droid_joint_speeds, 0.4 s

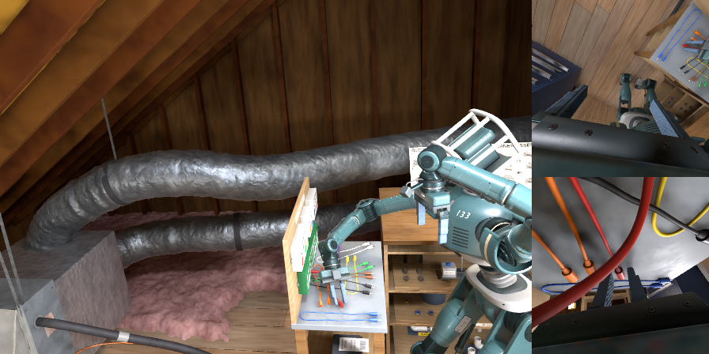R joints 65 38 -78 82 101 -62 123, 512 -96 19, -1 59 -81, -100 -1 1, 25. L joints 160 47 -118 98 -42 111 -132, 331 250 448, 0 0 -100, 0 -100 0, 110. Torso joints 375. Base. Camera 886 1316 1038, -10 -94 -32, -98 14 -11

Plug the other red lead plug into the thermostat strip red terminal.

[0.03, 0.00, -0.08, -0.02, 0.04, 0.05, -0.03, 0.77, 0.00, 0.00, 0.00, 0.00, 0.00, 0.00, 0.00, 0.00, 0.002, 0.000, 0.000, 0.000]
